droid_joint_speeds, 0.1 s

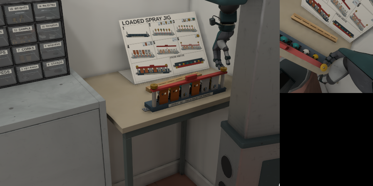R joints 16 69 114 -2 -20, 364 -85 123, -60 -4 -80, 80 5 -60, 39, tips 15 20 125, 24 74 126, 7 75 126. Torso joints 942. Base. Camera -722 516 551, 89 -20 -42, -23 -97 -2

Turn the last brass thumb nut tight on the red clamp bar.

[0.16, -0.01, 0.12, -0.13, 1.90, 0.75, 0.000, 0.000, 0.000, 0.000, 0.000, 0.000, 0.000, 0.000, 0.000, 0.000, 0.000, 0.000, 0.00]
